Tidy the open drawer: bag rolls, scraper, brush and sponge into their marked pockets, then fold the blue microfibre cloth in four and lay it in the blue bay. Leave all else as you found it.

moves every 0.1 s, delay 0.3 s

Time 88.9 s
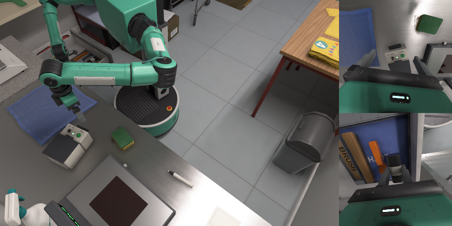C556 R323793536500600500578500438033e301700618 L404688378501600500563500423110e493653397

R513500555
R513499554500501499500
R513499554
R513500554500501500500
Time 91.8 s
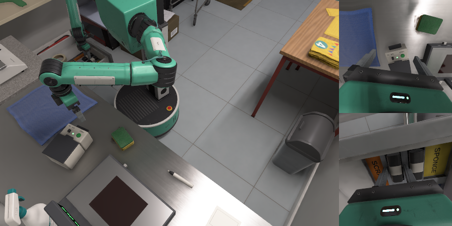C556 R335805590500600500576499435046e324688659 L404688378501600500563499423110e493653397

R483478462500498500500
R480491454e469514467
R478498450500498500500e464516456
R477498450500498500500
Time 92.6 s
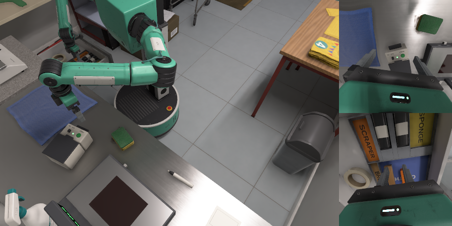C556 R324790564500600500579500438038e313691646 L404688378501600500563499423110e493653397

R494499487
R499499496499500500500
hold
hold
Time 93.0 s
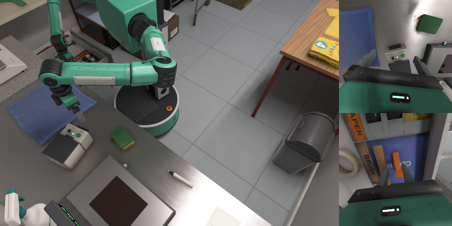C556 R316790548500600500580500440038e305695631 L404688378501600500563499423110e493653397

R500499501
hold
R500505500
R499515497500499500500
R499523497
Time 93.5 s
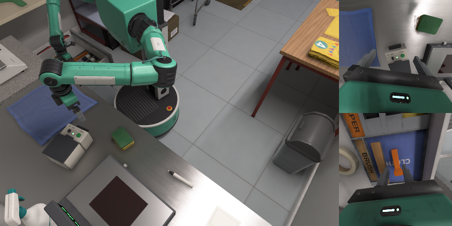C556 R316790547500600500580500440038e305695631 L404688378501600500563499423110e493653397

R500526498e496510485
R501526500
R500523501
R501516501
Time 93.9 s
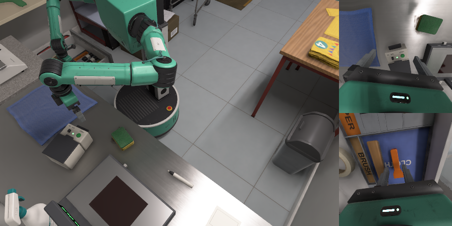C556 R315799546500600500581500441038e304699627 L404688378501600500563499423110e493653397

R501507501
hold
hold
R500499501501500500479
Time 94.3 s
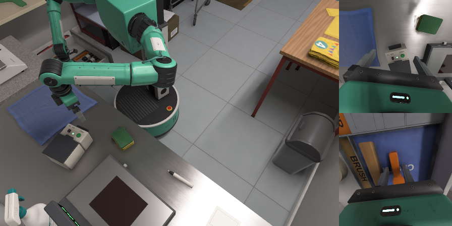C556 R315806545500600500581500441038e303701624 L404688378501600500563499423110e493653397

hold
hold
R501500500
R501493500
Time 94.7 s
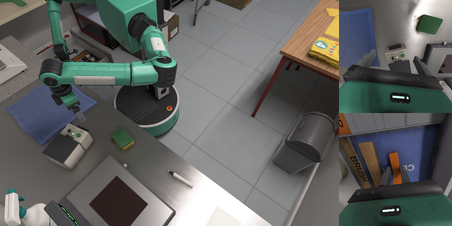C556 R315806546500600501581500441021e303701624 L404688378501600500563499423110e493652397

R501480500500500500494
R501472509
R504471524499501500500
R506478539499502500500
R507489549500502500500
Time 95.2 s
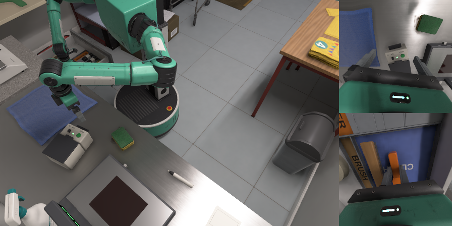C556 R315801546500600500581500441021e304698627 L404688378501600500563499423110e493652397

R508497553
R508500554500502500500
R508500554500502500500
R508499554500502500500
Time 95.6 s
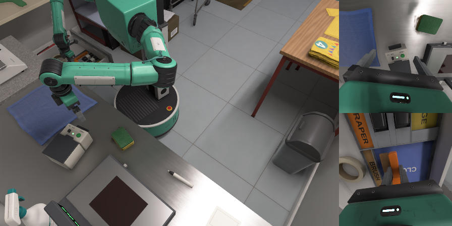C556 R318794563500600500579500439021e313691646 L404688378501600500563500423110e493653397

R507501552
R507505550501502500500
R506511540
R504517523
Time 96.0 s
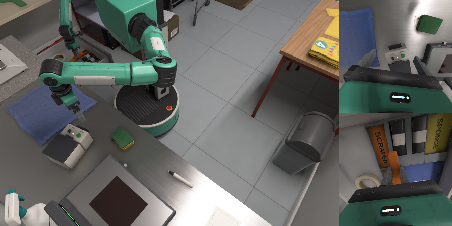C556 R320794582500600500578500437021e324686659 L404688378501600500563499423110e493652397

R501516509500500500500
R500509502
hold
R501499500
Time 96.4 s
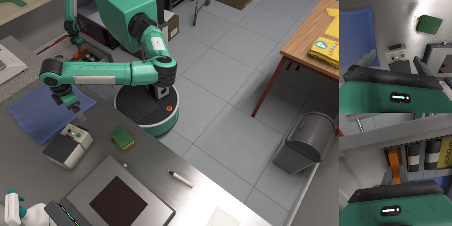C556 R323798599500600500577500436021e333681667 L404688378501600500563499423110e493652397

hold
R501502500
R501507499
R501510499
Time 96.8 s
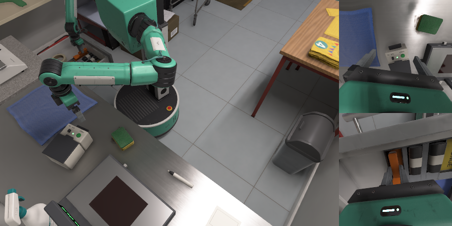C556 R323801599500600500577500436021e332681666 L404688378501600500563499423110e493652397

R501510500
R501508500499500500511
hold
hold
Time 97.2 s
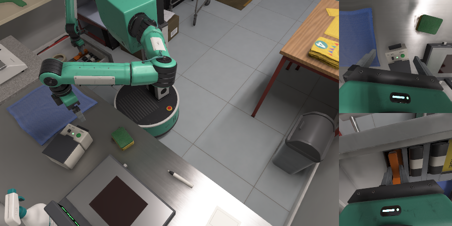C556 R323804599500600500577500436021e329683664 L404688378501600500563499423110e493652397

hold
R500492500
R500479500
R497468493500500500514
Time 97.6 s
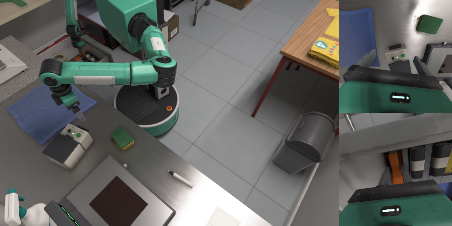C556 R323806599500600500577500436032e329684664 L404688378501600500563499423110e493652397

R492464479
R485471465
R480485455
R477495450
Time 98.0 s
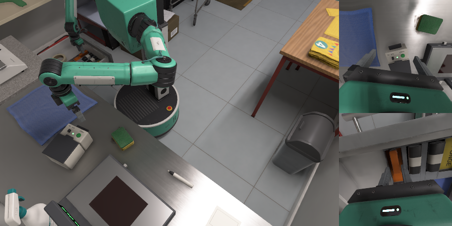C556 R322796597500600500577500436044e332680667 L404688379501600500563499423110e493652397

R477498448500501501500e462517460
R477498449
R477497449
R481498456
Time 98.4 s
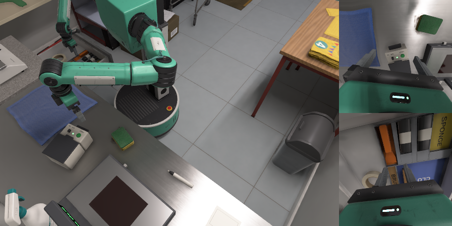C556 R314790580500600500577499436046e324686659 L404688378501600500563499423110e493652397

R485498465
R491499479
R496499491
hold
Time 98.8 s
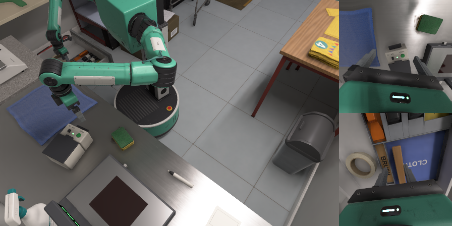C556 R305790560500600500576500435046e311691642 L404688378501600500563499423110e493652397

hold
hold
hold
R501510499500499500500
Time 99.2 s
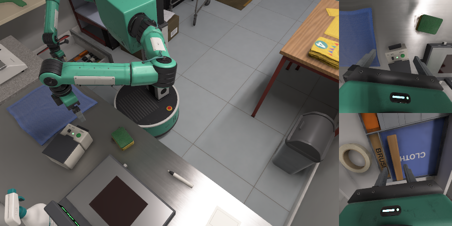C556 R302790554500600500576500435046e308692637 L404688378501600500563499423110e493652397

R502520498501498499500
R502526498
R501527500500500500500
R501525501e496508489
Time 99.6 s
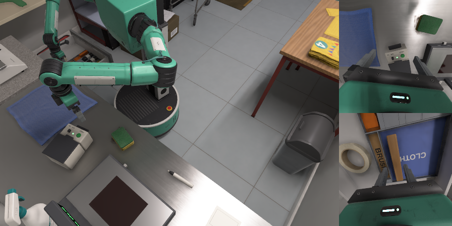C556 R303794553500600500577500436046e307694635 L404688378501600500563499423110e493652397

R500521501
R500512500
hold
hold
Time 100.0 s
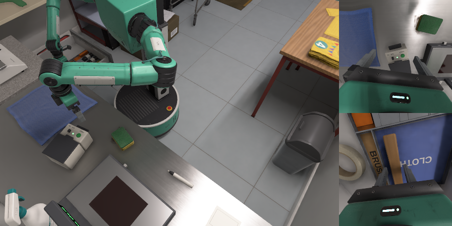C556 R303804553500600500577500436046e305697631 L404688378501600500563499423110e493652397

R500498501500500500479
hold
hold
hold
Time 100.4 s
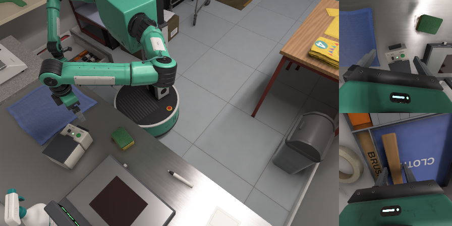C556 R303806553500600500577500436045e305698630 L404688378501600500563499423110e493652397

R501497501
R499487502500500500494
R496476505
R486476517
